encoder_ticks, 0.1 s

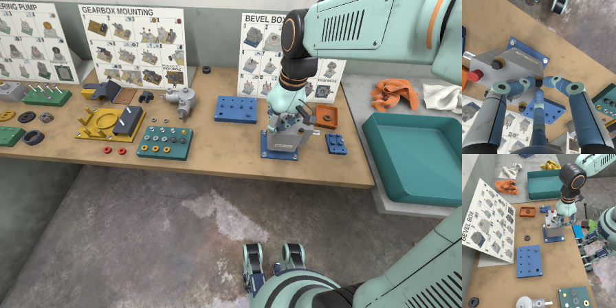R joints -10 2 105 -2 62 -72, 403 72 147, 0 0 -100, 11 99 0, 16, tips 0 -16 147, 14 8 147, -14 8 147. Torso joints 175. Camera 48 210 560, 53 0 -85, 0 -100 0
1930,2076,3238,2025,2754,1224,16,0,-16,147,14,8,147,-14,8,147,175

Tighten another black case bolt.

1927,2076,3238,2019,2755,894,16,0,-16,147,14,8,147,-14,8,147,175
